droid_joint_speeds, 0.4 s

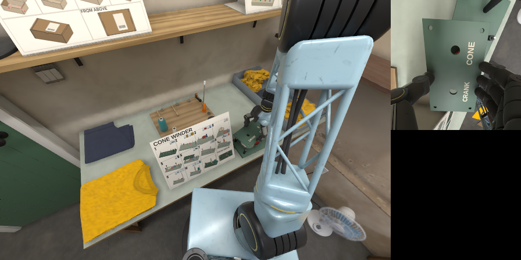R joints -19 23 -34 127 22 35 106, 546 -90 910, 0 0 -100, -73 -69 0, 86, tips 0 -56 176, 30 53 178, 0 53 178, -30 54 178. Torso joints 453. Base. Camera 13 210 1595, 59 5 -81, 9 -100 0

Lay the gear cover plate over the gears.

[-0.02, 0.02, -0.12, 0.05, 0.09, -0.04, 0.30, 0.53, 0.000, 0.000, 0.000, 0.000, 0.000, 0.000, 0.000, 0.000, 0.000, 0.000, 0.000, 0.000, 0.000, 0.000, 0.000, 0.000]
